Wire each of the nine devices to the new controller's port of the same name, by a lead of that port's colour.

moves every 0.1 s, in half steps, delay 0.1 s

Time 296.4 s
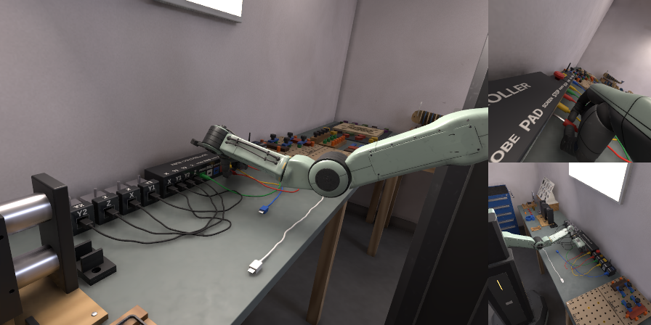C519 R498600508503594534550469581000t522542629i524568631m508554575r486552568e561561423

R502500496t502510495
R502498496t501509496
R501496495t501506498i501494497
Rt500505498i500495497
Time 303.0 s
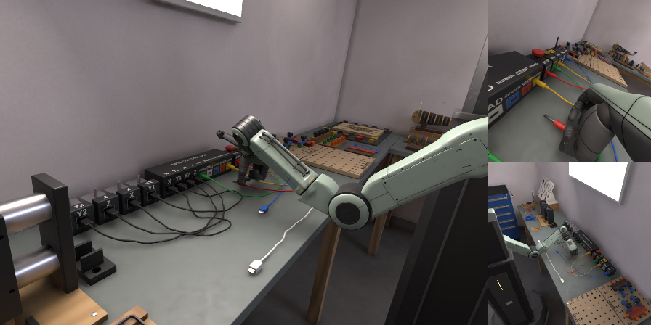C519 R510601490486598512559499581003t523540629i524571631m508553589r487549579e576579418

R489518505495506491500t500502498i501496498m500500499r500500499
R497520502t500499500i500500499m500500501r500500501
R500522500t499500500i500501500m500500501
R502516499r500500501
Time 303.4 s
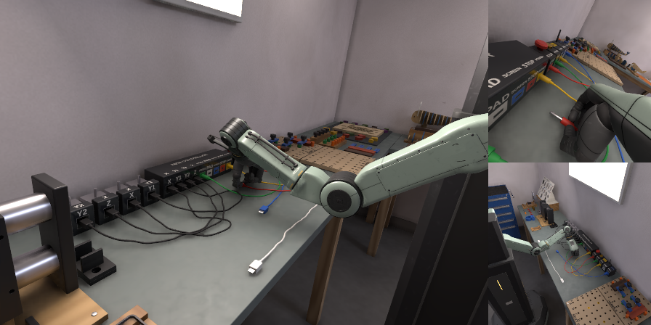C519 R508605491492599509562498578001t522541628i524570630m508552589r487549580e570572420

Rt500501501
Rt500502500i500498500m500500499r500500499
Rt501506498i501494497m500499496r500500496
Rt501509496i502491495
Ri502492496m500500496r500500496
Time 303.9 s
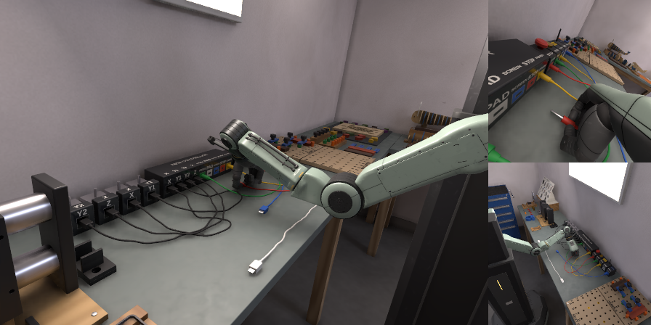C519 R508606491491599509562498578000t523542628i524570630m508552588r487549579e570573420

Ri501492497m500500496r500500497
Rm500500496r500500497
R501506502499500498500m500500496r500500497
Rm500500496r500501497
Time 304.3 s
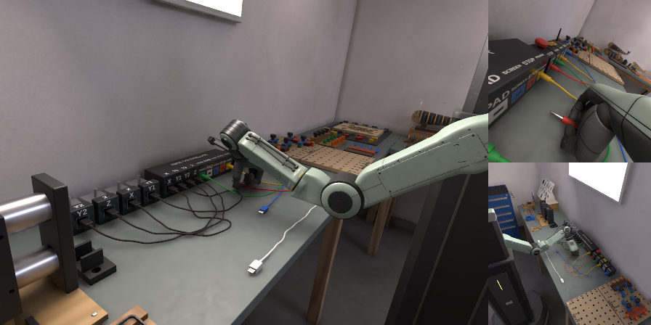C519 R508606491491599509562499578000t522543627i525569629m508552583r487549574e570573420

hold
R503502501501500502500m500500497r500501497
R501482502504500507500
R499460505506500510500m500501498r500501497
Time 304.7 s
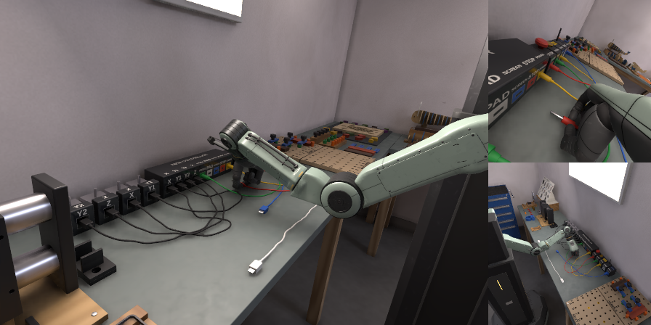C519 R508606491491599509562499578000t522543627i524569629m508552579r487550570e570573420

R493454523506496506500t501509496i501491496r500501498
R484466543502490499500m500502498r500502499
R474486553498488492500
R470504555497490488500
